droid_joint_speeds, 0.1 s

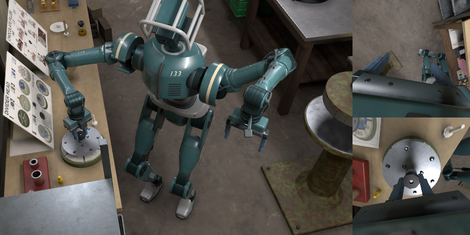R joints 72 60 -72 118 -97 96 163, 399 -253 107, 0 0 -100, -96 29 -1, 38. L joints 2 134 10 88 135 -100 6, 354 434 414, 0 0 -100, 0 -100 0, 110. Torso joints 379. Base. Camera 1233 567 1426, -62 -28 -73, -45 89 4

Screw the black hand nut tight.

[0.01, -0.03, 0.00, -0.06, 0.03, 0.02, -0.06, 0.53, -0.02, 0.01, 0.01, -0.01, 0.00, 0.00, 0.00, 0.00, 0.000, 0.000, 0.000, 0.00]
